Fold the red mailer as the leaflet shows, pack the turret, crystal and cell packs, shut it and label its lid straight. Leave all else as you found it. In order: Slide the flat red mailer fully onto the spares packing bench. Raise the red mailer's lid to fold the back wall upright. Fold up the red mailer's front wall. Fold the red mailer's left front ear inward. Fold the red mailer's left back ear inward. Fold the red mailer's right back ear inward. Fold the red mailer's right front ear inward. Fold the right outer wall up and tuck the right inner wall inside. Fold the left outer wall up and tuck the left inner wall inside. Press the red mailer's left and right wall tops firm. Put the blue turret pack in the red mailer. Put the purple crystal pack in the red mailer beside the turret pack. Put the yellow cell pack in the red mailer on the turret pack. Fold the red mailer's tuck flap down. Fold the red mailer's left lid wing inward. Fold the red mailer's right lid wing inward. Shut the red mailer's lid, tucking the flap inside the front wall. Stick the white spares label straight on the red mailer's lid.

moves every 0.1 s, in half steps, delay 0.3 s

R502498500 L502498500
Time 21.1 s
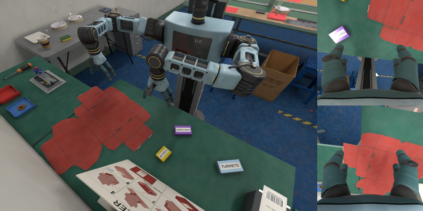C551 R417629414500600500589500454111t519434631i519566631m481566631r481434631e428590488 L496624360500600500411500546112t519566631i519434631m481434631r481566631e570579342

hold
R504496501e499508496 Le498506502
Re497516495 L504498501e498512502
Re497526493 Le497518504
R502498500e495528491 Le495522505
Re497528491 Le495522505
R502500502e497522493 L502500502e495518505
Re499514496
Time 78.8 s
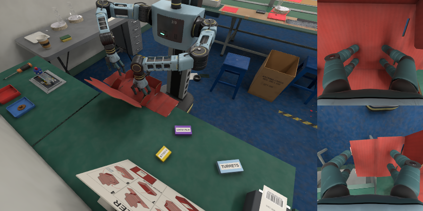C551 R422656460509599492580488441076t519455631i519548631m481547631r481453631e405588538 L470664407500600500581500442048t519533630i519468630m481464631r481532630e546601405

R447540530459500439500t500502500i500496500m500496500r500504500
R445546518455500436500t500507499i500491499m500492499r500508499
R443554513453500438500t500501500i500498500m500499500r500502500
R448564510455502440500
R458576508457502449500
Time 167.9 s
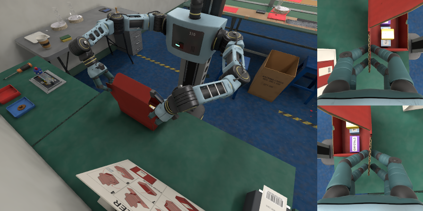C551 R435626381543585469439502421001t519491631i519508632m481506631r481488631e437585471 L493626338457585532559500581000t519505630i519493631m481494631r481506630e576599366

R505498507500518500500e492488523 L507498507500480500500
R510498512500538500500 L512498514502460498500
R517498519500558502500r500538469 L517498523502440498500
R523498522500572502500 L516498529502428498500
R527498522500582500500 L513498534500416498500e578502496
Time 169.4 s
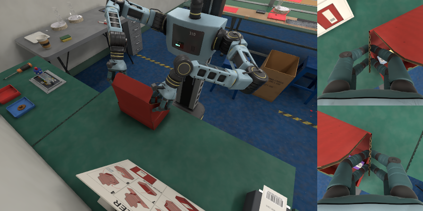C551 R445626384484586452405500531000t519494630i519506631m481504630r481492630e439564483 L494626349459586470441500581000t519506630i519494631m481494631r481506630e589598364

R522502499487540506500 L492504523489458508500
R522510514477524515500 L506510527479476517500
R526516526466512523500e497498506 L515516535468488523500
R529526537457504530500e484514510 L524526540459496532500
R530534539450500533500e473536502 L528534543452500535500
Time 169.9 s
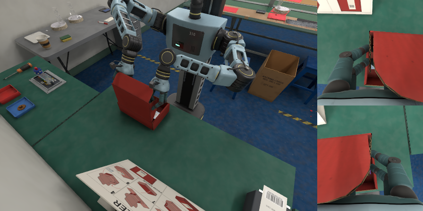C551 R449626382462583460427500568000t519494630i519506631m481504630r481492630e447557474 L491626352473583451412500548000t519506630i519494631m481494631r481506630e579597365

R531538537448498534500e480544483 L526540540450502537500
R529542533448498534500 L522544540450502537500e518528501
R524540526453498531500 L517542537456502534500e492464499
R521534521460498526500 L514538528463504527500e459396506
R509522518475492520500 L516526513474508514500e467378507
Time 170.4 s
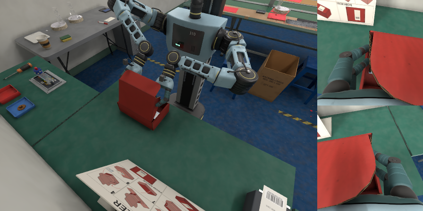C551 R454632389445557440429504570000t519494630i519506631m481504630r481492630e444562474 L495631359459557429411494546000t519506630i519494631m481494631r481506630e586603364

R502512514490486515500t499527481 L518516499482512501500e484398510
R498504512498488510500 L515508494491510495500e499438508
hold
L507502495
hold
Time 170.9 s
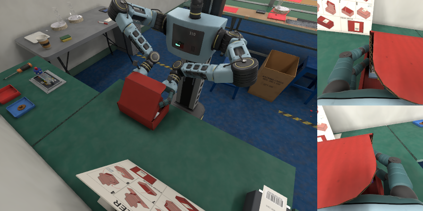C551 R456637393441535427424507565000t519495630i519507631m481504630r481492630e444567469 L498636363449534421415492551000t519506630i519494631m481494631r481506630e582585365

hold
Rt500522487i500466475m500470477r500531479
Rt500508497i500487494m500489494r500512495
Rt500499500i500501500m500501500r500499500
Rt500497500i500503500m500503500r500497500
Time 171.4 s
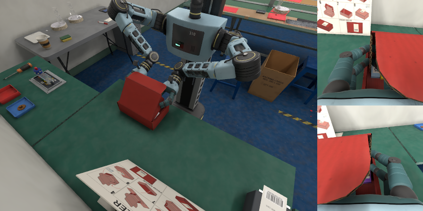C551 R455637393441534427423505564000t519494630i519506631m481504630r481492630e444566469 L499636362448534422416495553000t519507630i519495630m481494631r481506630e582583365

Rt500496500i500505500m500504500r500495500
Rt500485499i500516499m500516499r500484500
Rt500485500i500514500m500517500r500488501
Rt500490500m500517499
Ri500504500m500508500
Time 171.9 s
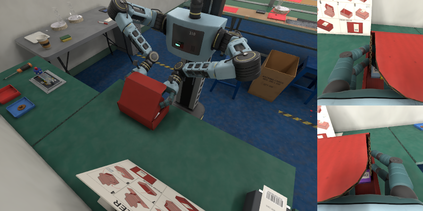C551 R455637393441534427423505564009t519487631i519512631m481512631r481486630e444566469 L499636362448534421415495553000t519506630i519494630m481494631r481506630e582583365

Rm500500501
hold
Rm500496500
R502498502m500498500
R506494513502498500500
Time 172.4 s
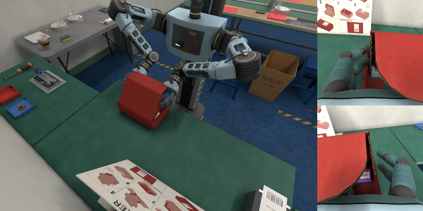C551 R455637393441534427423505564029t519477631i519522631m481525631r481478631e444566469 L499636362448534421415494553000t519506630i519494630m481494631r481506630e582583365

R510490524
R518486539500504500500
R527486549498512500500
R534486558498524498500
R535488564496536497500
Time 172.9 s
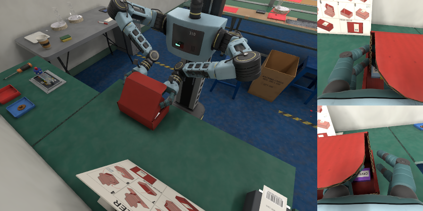C551 R457636396441535427423505564029t519477631i519522631m481523631r481478631e444565471 L499636362448534421415494553000t519506630i519494630m481494631r481506630e582583365

R524492566498542498500
R508496566498544500500t500497500i500503500m500502500r500497500e516518462
R476496563501542496500e509496491
R446492558502542490500t500498500e491480529
R422474547500544474500e465472584
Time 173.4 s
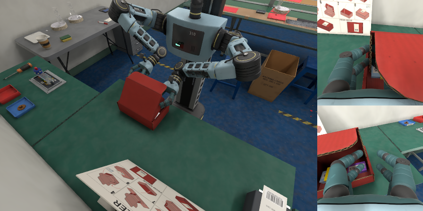C551 R461634409427535441439508579030t519477631i519523631m481523631r481477631e446568465 L499636362448534421415494553000t519506630i519494630m481494631r481506630e582583365

R415452529501546458500t500494500i500506500m500507500r500494500
R430424505499550441500t500488500i500512500m500512500r500488500
R458402485499554431500
R487386470498554425500
R511384455496554422500t500501500i500499500m500499500r500501500
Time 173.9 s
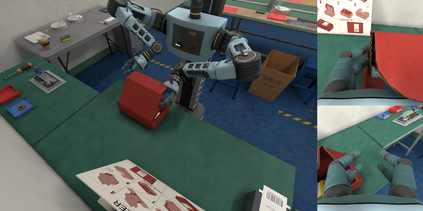C551 R447628418421551465469516594044t519469631i519529631m481529631r481471631e440563481 L499636362448534421415494553000t519506630i519494630m481494631r481506630e582583365

R536406439497548427500t500510499i500485498m500485498r500515498
R554436423496544433500t500505500i500495500m500495500r500505500e533486432
R567466407497540439500t500504500i500494499m500494499r500506499e542494409
R574486398496540445500t500500501i500503501m500503501r500497501
R577498393498538447500
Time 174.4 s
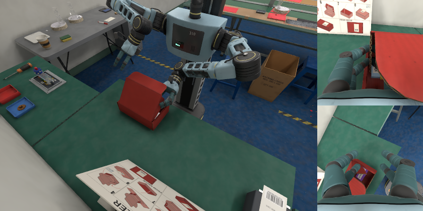C551 R451608407452587490519521596042t519470631i519528631m481527631r481472631e442560482 L499636362449534421415494553000t519506630i519494630m481494631r481506630e582583365

R575506394498538449500t500505500i500496500m500496500r500504500
R572512402497536451500t500510500i500495500m500495500r500505500
R566518415497532455500t500505500 Lt500478487i500534474m500534475r500470480
R551526443497524467500t500505500i500495500m500495500r500505500 Lt500492496i500513493m500513493r500489494
R537536471497514479500t500503500i500495500m500495500r500505500 Lt500501500i500499500m500499500r500501500
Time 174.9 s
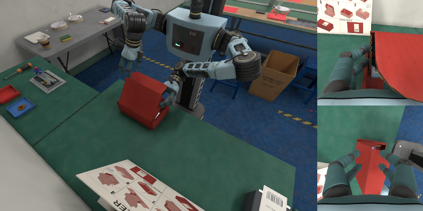C551 R465608388482598498547511588036t519474631i519527631m481526631r481473631e452563461 L499636362448534421415494553000t519506630i519494630m481494631r481506630e582583365

R523542495498508490500t500502500i500499500m500499500r500501500 Lt500503500i500497500m500497500r500503500
R515544508t500508498i500489497m500489497r500511497 L502500500t500504500i500495500m500495500r500505500
R510532512t500501500i500499500m500499500r500501500 L507498509t500514500i500483500m500485499r500515500
R508518511t500507498i500490497m500490497r500510497 L513494522t500516499i500485500m500484499
Rt500497501i500503502m500503502r500497501 L521488536498494500500t500510500i500489500m500488499r500510500
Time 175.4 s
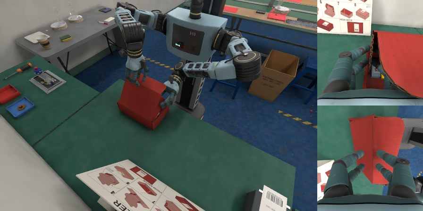C551 R472614381498600498558503582024t519480631i519521631m481520631r481479631e454569456 L499637362449534421415494553003t519511631i519492631m481489631r481509631e582583365

Rm500504502 L527486545500488500500t500502500m500496500
Ri500506503m500507503 L535486550502476502500m500501500e452488511
Ri500505502r500498501 L542488555501468504500e428478523
Ri500504501m500505501 L549488550501460504500e423476527
L556492541500456502500e429480527
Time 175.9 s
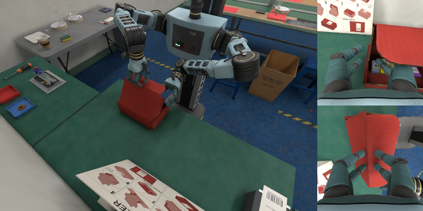C551 R474616382498600497558503582022t519480631i519519631m481519631r481481631e453569456 L504635369455535418411493546029t519523631i519478631m481476631r481522631e579583366

L565498514502456500500e463480515
Rm500501500 L569502486506460503500t500503500i500497500m500497500r500503500e499476506
Ri500501500m500499500 L562502465522462512500e541462498
Rm500498500 L551502457539462522500e572452495
Ri500500499m500497499 L535500457558460533500e601466487
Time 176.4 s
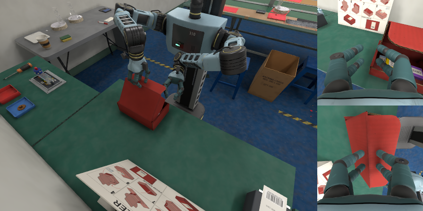C551 R473617382498600497558503582025t519480631i519521632m481523632r481480631e453569456 L515634374476535410403491523030t519523631i519477631m481477631r481523631e569578370

Rm500497499 L525498459569458541500e622492483
Ri500499499m500497499 L516498460576458546500e634518482
Ri500499500m500497499 L512498463577458548500e634538486
Ri500499500 L505502468577458550500
L498504475577460550500
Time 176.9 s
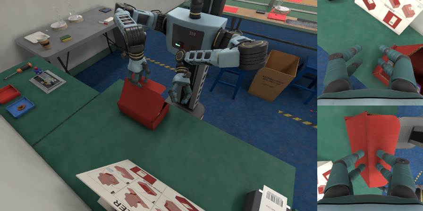C551 R473617382498600497558503582025t519480631i519521631m481521631r481480631e453569457 L523635365489564424406469487035t519525631i519475631m481474631r481525631e589574367

Ri500499500 L488508484577460550500
Rm500498500 L483512489577460550500
L481514493577458550500
Rm500500501 L481516495576458548500i500501500r500499500
Ri500498500 L476518496572462546500t500496499i500506499m500506499r500494499
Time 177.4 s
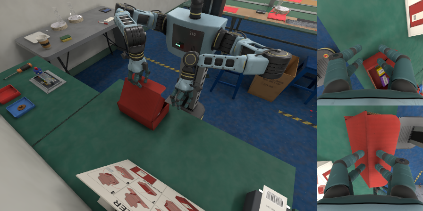C551 R474617382498600497558503582024t519480631i519521631m481519630r481480631e453569456 L522637361478591464429460442035t519525631i519475631m481474631r481525631e609583367

L472522500566464543500t500500501i500501500m500500501r500499500
Ri500499500m500501500 L461524502557470537500t500496499i500506499m500506499r500494499
Ri500501500 L452524507550474532500t500501501i500498501m500498501r500502501e498524498
Ri500501500 L446524512542478529500t500501500m500499500e487518494
Rm500501500 L443522513537480524500e477520490
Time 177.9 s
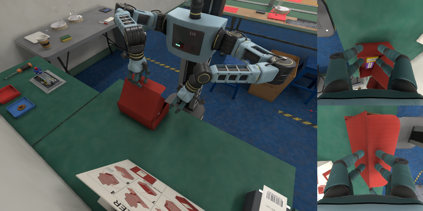C551 R474616382498600497558503582022t519480631i519519631m481519631r481480631e453569457 L516641361454589501459480411030t519524631i519477631m481477631r481522631e617591368

Rm500501501 L460516512526486516500i500498500r500502500e481516493
L476510508
Rm500502501
hold
hold
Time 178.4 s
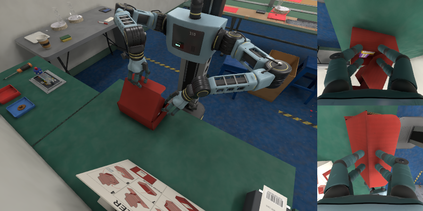C551 R473617382498600497558503582023t519480631i519520631m481519631r481480631e453569456 L507645363441579514473497404033t519525631i519476631m481476631r481524631e615594367

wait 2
R503506509500498500500t500496500i500505500m500507500r500496500 L501512506500498500500
R508512513500496500500t500494500i500506500m500509500r500494500 L503524509
R514524524t500493500i500507500m500512500r500493500 L503532509500496500500
R519536531500496502500i500505500m500511500 L503532507
R521546536495498503500t500495500i500507500m500509500r500494500 L501522504
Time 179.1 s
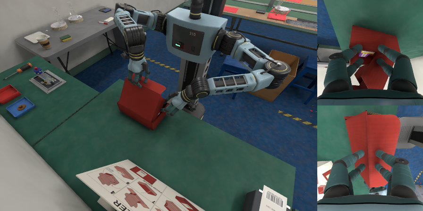C551 R474617382498600497557503582027t519478631i519522631m481521631r481479631e452569457 L506646363440579515474498404033t519525631i519475631m481476631r481524631e615595367

R519548533489500508500t500498500m500501500r500497500
R514542524476500514500i500506501m500498500 L499510504
R508532513466500521500t500501500i500501501m500495500
R503524507460498526500t500505499i500493499m500494499r500508499e485480534
R500518502457498528500t500506498i500490498m500492498r500510498 L500510502503502496500
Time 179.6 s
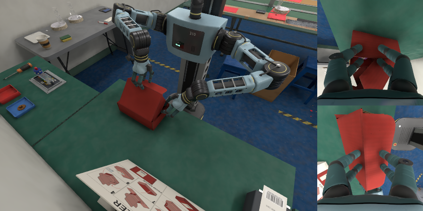C551 R477625388495600494556508582042t519471631i519529631m481532631r481471631e448570461 L507650364439578513475497403033t519525631i519475631m481476631r481525631e615596367

R498514500458500526500t500506499i500489498r500510498 L502508498505512495500
R498512498462500524500t500505499m500493499 L507508493509524495500r500499501
R498510498466500521500t500504500i500491499r500507499 L510508485507546495500
R498510500471498520500t500504500i500491499r500507499 L513508482503560496500
R500516502468500521500 L510508485502552498500
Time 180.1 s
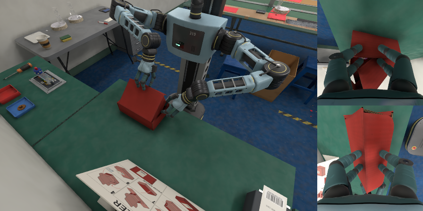C551 R478629388477591467551540576034t519476630i519526630m481526630r481476630e445566467 L507650364440578515472497404033t519525631i519475631m481476631r481525630e614597367

R501526506464500525500 Lr500500502
R504534511459500528500 L511512496
R508540511457500530500 Lr500501502
R510542512461500526500e515512466
R508542511469500519500i500496499r500503499e520516463 L507512497
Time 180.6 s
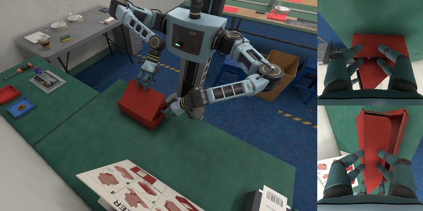C551 R477631388464576447543565563028t519479630i519523630m481523630r481479630e446565467 L507649362447578533446499416033t519525631i519475631m481476631r481524631e610599366

R508540511480498513500t500501500i500499500m500501500r500501500 L502498498
R508536511t500499500i500502500r500499500 L506486499
R507526509511500494500t500498500i500503500m500502500r500498500 L514470498r500501500
R508518511531500481500i500502500 L522454501
R506510511545502473500 L534444505r500500499
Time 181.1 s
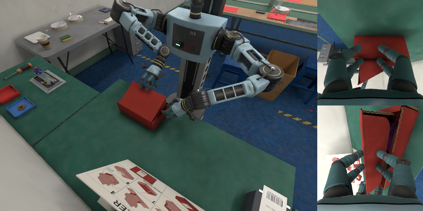C551 R479639391454556431532583547027t519479631i519522630m481522630r481479630e449568461 L509649361448578534444499417033t519525631i519475631m481476631r481524632e610599366

R506510511547500469500 L545440509
R506514511545500469500i500499500m500498500 L556438515
R506516511543500470500t500502499r500503499e488508510 L562438518
R507520509537500473500e491512503 L550456516
R507522509532500477500t500503499r500504499e494514497 L529474511
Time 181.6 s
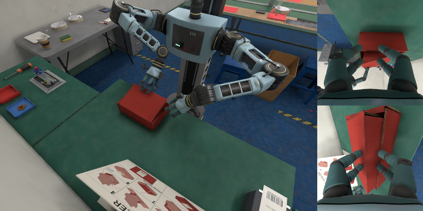C551 R481643393463576447542565563033t519475631i519525630m481524630r481475631e446569465 L515640361448578534444500417033t519525631i519475631m481476631r481525631e617595368

R503526507523500483500
R501530504516500488500r500504500
R499522504509500493500t500502500
hold
hold
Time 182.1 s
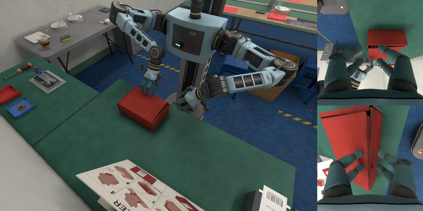C551 R482648394477591466551541576031t519477630i519524630m481522630r481476630e445572464 L522633363448578534444500417034t519525631i519475631m481476631r481525631e623594370

Rr500504499
hold
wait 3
Rt500500501
L498498502
hold
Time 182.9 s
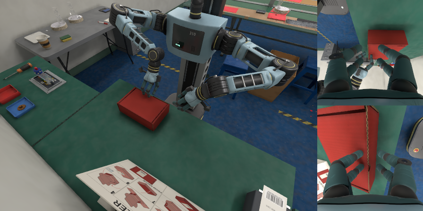C551 R482650395479593469552538577030t519478630i519524630m481522630r481477630e444573464 L522633363448578535444500417034t519525631i519475631m481476631r481525631e622594370

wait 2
Rr500501500 L500500502
hold
R500488502t500500499 L516500486494500499500t500497499i500505499m500504499r500494499
R500462502 L545500458484496498500t500487496i500520493m500519494r500480493
R490436498501500496500t500504500i500497501m500498501r500503501 L573500432474494498500t500495499i500507498m500507499r500492498
R475426494504498490500t500503501 L590500419470492497500t500486495i500521492m500520492r500479491
R445430487505496479500t500503501i500497501m500498501r500503501 L594500413468492499500t500504502i500492503m500493503r500508503
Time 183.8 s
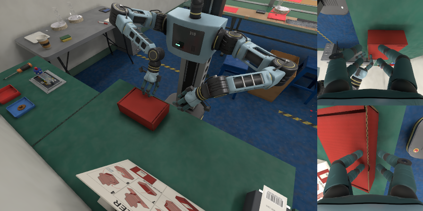C551 R482649395479593469552538577030t519477630i519524630m481522630r481479630e444572465 L523633361449579533444499417030t519523631i519477631m481477630r481522631e624594371

R414440479509496469500t500504500i500496500m500497501r500504500 L595502409466492497500
R391450473510494459500t500505500i500495500m500497501r500505500 L595502409466492497500
R377454469513494455500t500505500i500495500m500496500r500505500 L595502409466492497500
R373456468513494453500t500505500i500495500m500495500r500504500 L597502410466490497500m500497501
R373456468511494453500t500505500i500495500m500495500r500504500 L597502410466490497500
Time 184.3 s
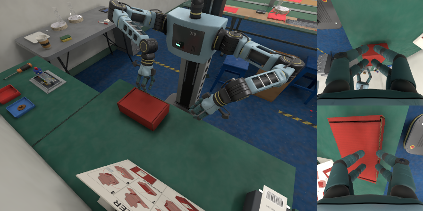C551 R471635392494596473555526579019t519483631i519519631m481519631r481484631e439573474 L543634342448585511449480416022t519519630i519482630m481482630r481518630e635594378

R397464474508494461500t500505500i500495500m500495500r500505500 L597502410466490497500
R433478486t500505500i500495500m500495500 L597502410466492497500
Rt500505500i500495500m500495500r500505500 L597502410466492497500
R490496500500500498500t500505500i500495500m500495500r500505500 L597502412466492497500
Ri500495500m500495500r500505500 L597502412466490497500
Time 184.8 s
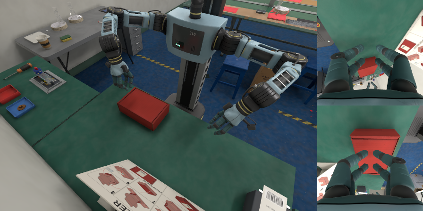C551 R450628386522596481556503583006t519490631i519513631m481513631r481490631e437580473 L560635324449585491453463420025t519520631i519479631m481480631r481520631e642595385

Ri500495500m500495500 L597502410466490497500
Rt500506497i500491496m500491496r500508496 L595502409466490497500
Rt500511495i500484492m500484492r500516492 L595502409466490497500
Rt500505498i500494497m500495497r500506497 L595502409466490497500
Ri500495498m500496498r500505498 L597502410466490497500
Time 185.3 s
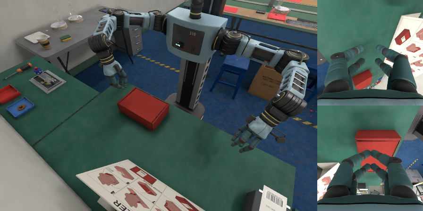C551 R448627385524595482556502583000t519494631i519508632m481508632r481494631e437580472 L580635305451581469457446427025t519520631i519479631m481479631r481520631e646595388

Rt500503499i500496498r500504498 L595502409466490499500
Rm500496498 L595504408466490499500
Ri500496498 L579502423470492497500
L552500453480494497500
L523498479
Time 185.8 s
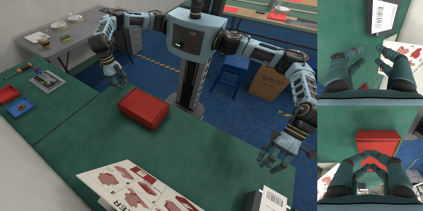C551 R448627385524595482556502583000t519495631i519507631m481507631r481495631e437580472 L599636285455573448460432439025t519520631i519479631m481479631r481520631e645595387

Rr500504498
Rt500502498
hold
Rm500496498
Ri500496498
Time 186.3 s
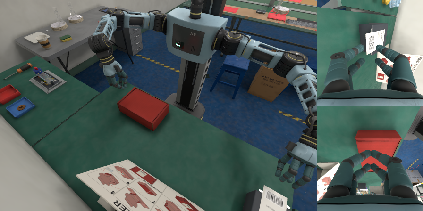C551 R448627385524595482556502583000t519495631i519508631m481508631r481495631e437580472 L608636277457567440461426445025t519520631i519479631m481479631r481520631e643596386

hold
R497500504
Rr500503498
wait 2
Rt500502499i500497498 L492528497491498507500
L487554492482496511500
L484564485482496511500
